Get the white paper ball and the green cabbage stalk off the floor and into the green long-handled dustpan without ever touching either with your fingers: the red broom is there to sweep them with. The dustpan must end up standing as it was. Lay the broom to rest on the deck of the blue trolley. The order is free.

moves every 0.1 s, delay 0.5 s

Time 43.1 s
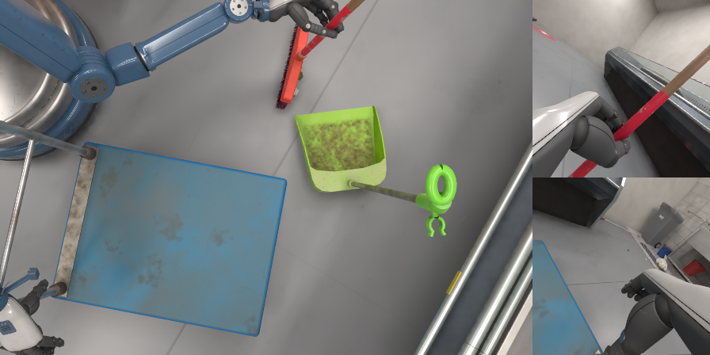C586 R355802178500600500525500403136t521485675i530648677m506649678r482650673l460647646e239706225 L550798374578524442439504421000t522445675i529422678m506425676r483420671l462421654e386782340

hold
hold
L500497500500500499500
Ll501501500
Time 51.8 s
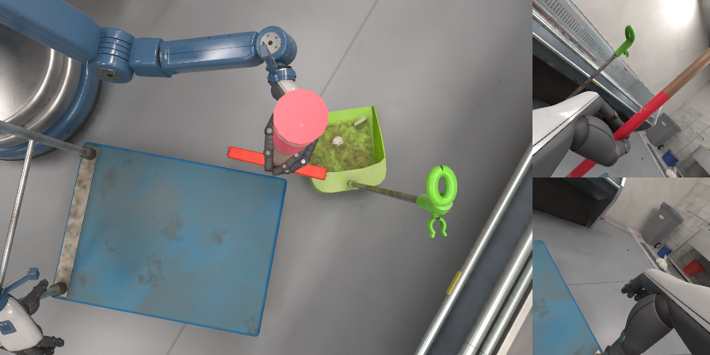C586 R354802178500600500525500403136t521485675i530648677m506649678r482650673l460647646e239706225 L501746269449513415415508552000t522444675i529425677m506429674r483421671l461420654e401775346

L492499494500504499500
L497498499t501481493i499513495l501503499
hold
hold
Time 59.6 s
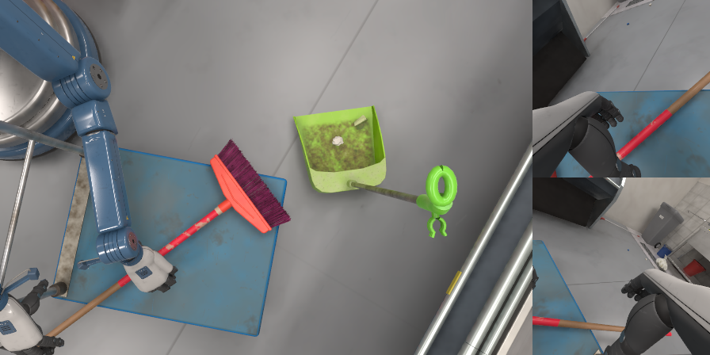C586 R354802178500600500525500403136t521485675i530648677m506649678r482650673l460647646e239706225 L409841207486597517452478585107t521499677i530370678m506370678r483366673l461372654e379782331

hold
hold
hold
hold
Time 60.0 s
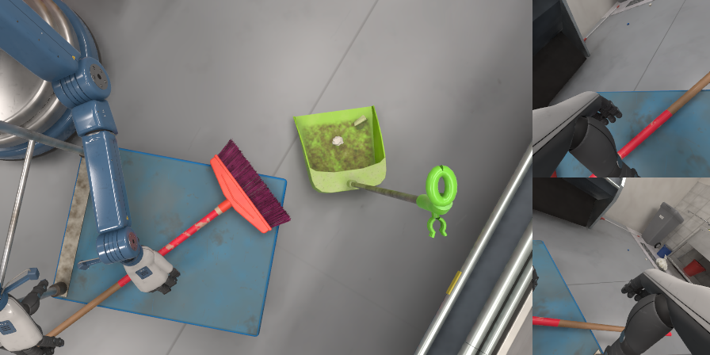C586 R354802178500600500525500403136t521485675i530648677m506649678r482650673l460647646e239706225 L409841207486597517452478585135t521512676i530356678m505356678r482353673l460357648e379782331

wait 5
L507492505498498500500
L516485509496497501500
L526478514493496501500
L532474518491494502500
L538470521490493502500
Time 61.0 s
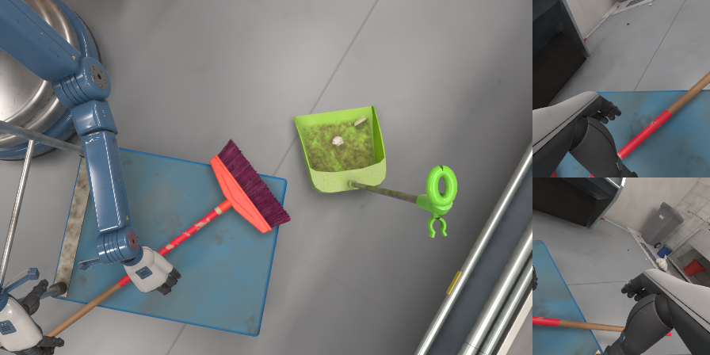C586 R354802178500600500525500403136t521485675i530648677m506649678r482650673l460647646e239706225 L409841207485597517452478585136t521515675i530351677m505351678r482351673l461354647e379782331

L541468522490493502500
L541467522489493502500
L541467522489493502500
L541466523489493502500
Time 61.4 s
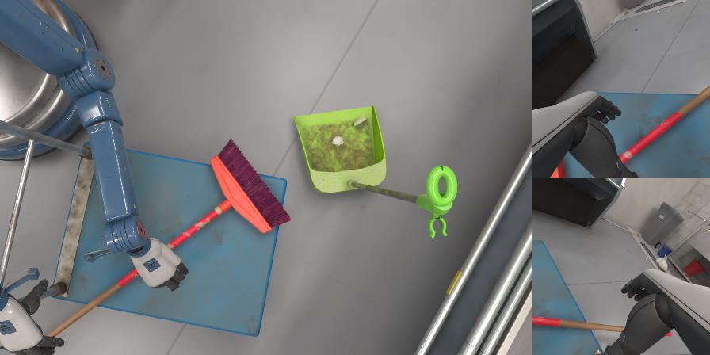C586 R355802178500600500525500403136t521485675i530648677m506649678r482650673l460647646e239706225 L419833212483598506447485584136t521515675i530351677m505351678r482351673l461354647e382784339

L541467523489493502500
L541467522489493502500
L540467522489492502500
L540467522490492502500
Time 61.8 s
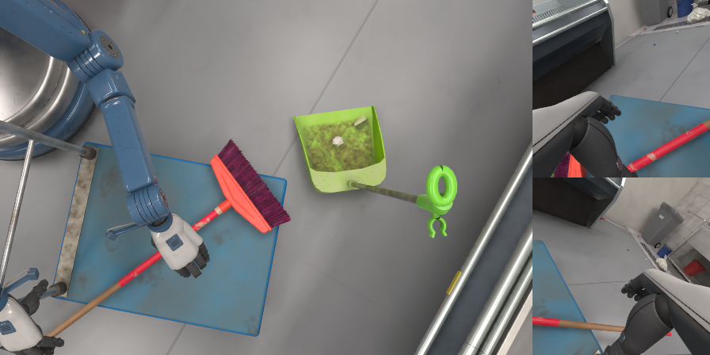C586 R354802178500600500525500403136t521485675i530648677m506649678r482650673l460647646e239706225 L436819221481597488439498579136t521515675i530351677m505351678r482351673l461354647e387784351

L541467522490493502500
L541467522489493502500
L540469522489493502500
L539468522489493502500
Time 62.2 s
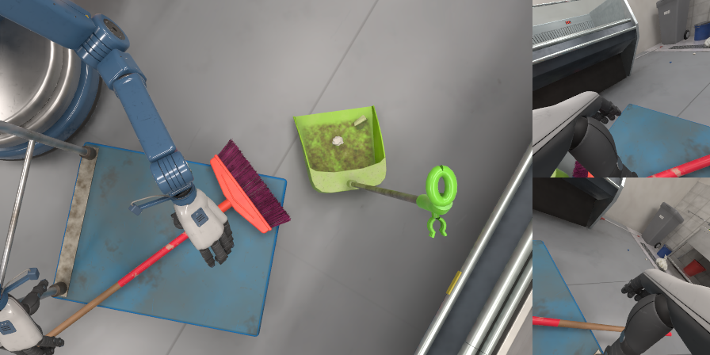C586 R354802178500600500525500403136t521485675i530648677m506649678r482650673l460647646e239706225 L454804230480593470431509572136t521515675i530351677m505351678r482351673l461354647e390784360

L540467522489492502500
L539468522489492502500
L539468521489493501500
L539468522489493501500e506496496
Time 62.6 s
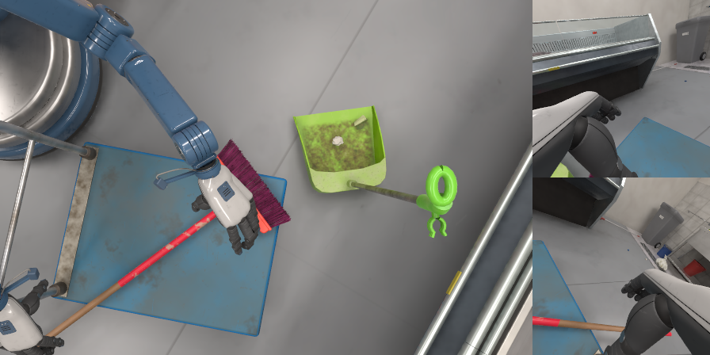C586 R354802178500600500525500403136t521485675i530648677m506649678r482650673l460647646e239706225 L472791238481586453423517562136t521515675i530351677m505351678r482351673l461354647e394782366

L540468522489492501500e506496494
L539468521489492502500
L539468521489492502500
L538468521489492501500
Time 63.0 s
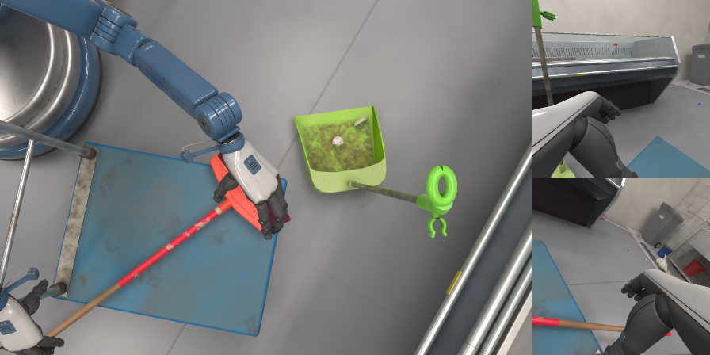C586 R354802178500600500525500403136t521485675i530648677m506649678r482650673l460647646e239706225 L489776247485577438417524550136t521515675i530351677m505351678r482351673l461354647e397780368

L538468521489492501500
L539468521489492501500
L539469521489492501500
L538468520489492501500
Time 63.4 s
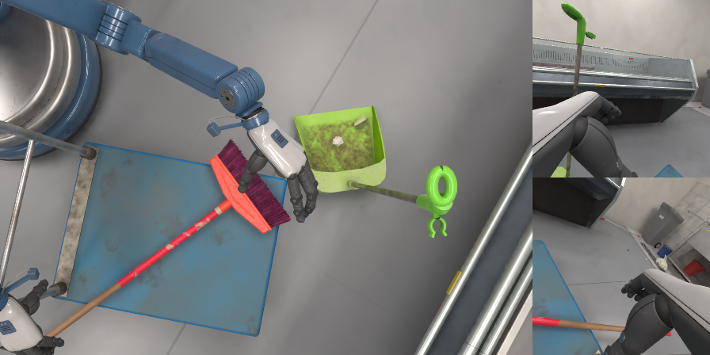C586 R354802178500600500525500403136t521485675i530648677m506649678r482650673l460647646e239706225 L507762256490565424411529536136t521515675i530351677m505351678r482351673l461354647e401778366

L538468520489492502500
L538468520489492502500
L538468521489492501500
L538468520489492501500
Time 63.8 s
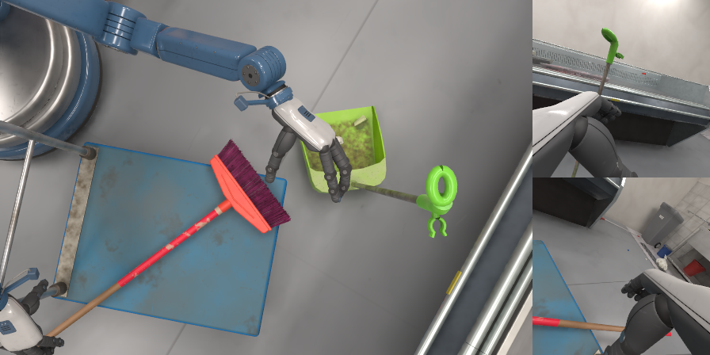C586 R354802178500600500525500403136t521485675i530648677m506649678r482650673l460647646e239706225 L527747265498549413407531520136t521515675i530351677m505351678r482351673l461354647e407774364

L539468519489492502500
L539469517489492502500e517481481
L537470512490492501500
L528482492493493501500
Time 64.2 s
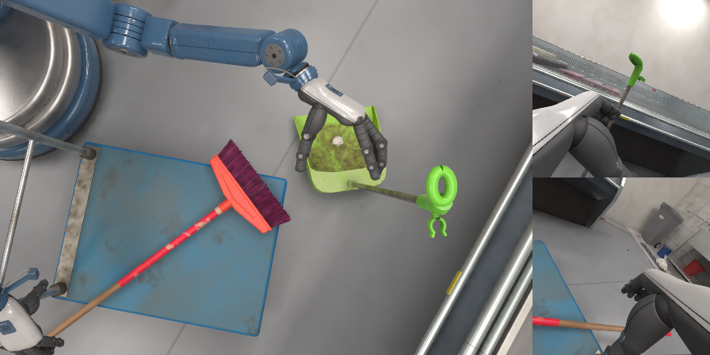C586 R354802178500600500525500403136t521485675i530648677m506649678r482650673l460647646e239706225 L542734273505536407405531506136t521515675i530351677m505351678r482351673l461354647e414768360

L518493474496495500500
L509501469
L504501477
L500500487
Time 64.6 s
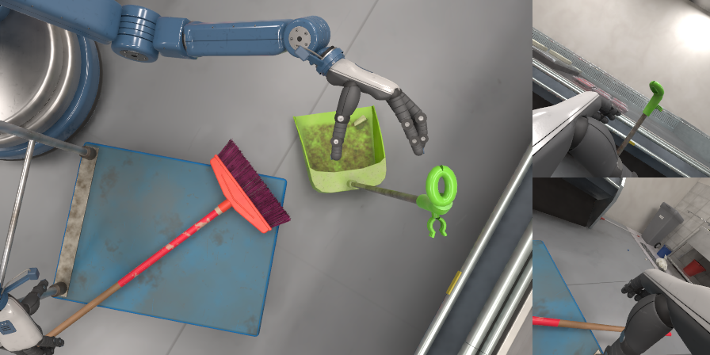C586 R354802178500600500525500403136t521485675i530648677m506649678r482650673l460647646e239706225 L560721280514520403404528492136t521515675i530351677m505351678r482351673l461354647e422760354

hold
L498499499
hold
hold
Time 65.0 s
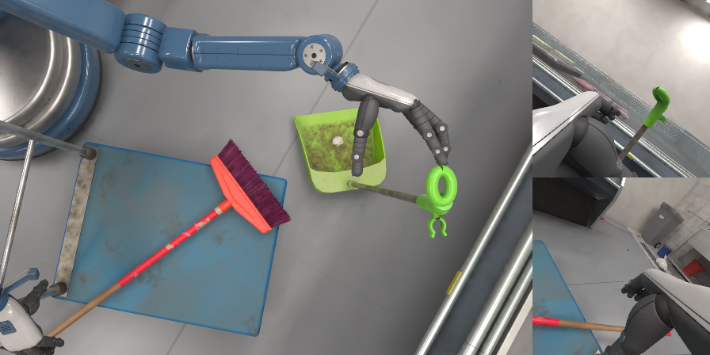C586 R355802178500600500525500403136t521485675i530648677m506649678r482650673l460647646e239706225 L566720270517517403405527488136t521515675i530351677m505350678r482351673l461354647e425755346

hold
hold
hold
hold
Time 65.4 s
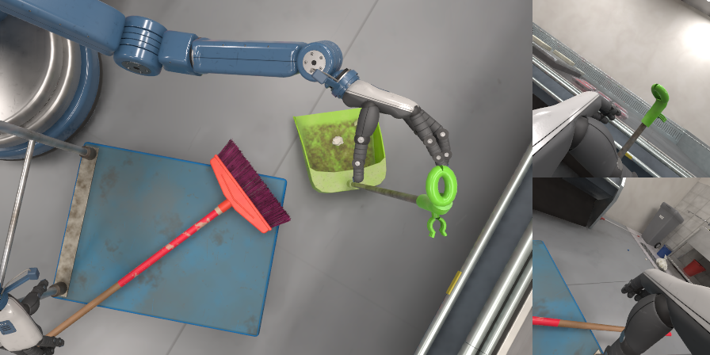C586 R354802178500600500525500403136t521485675i530648677m506649678r482650673l460647646e239706225 L566720269518517403405527487136t521515675i530351677m505351678r482351673l461354647e425755345

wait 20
L500499492
L501501483
L502503474
L503503470
L503503466
L503503466
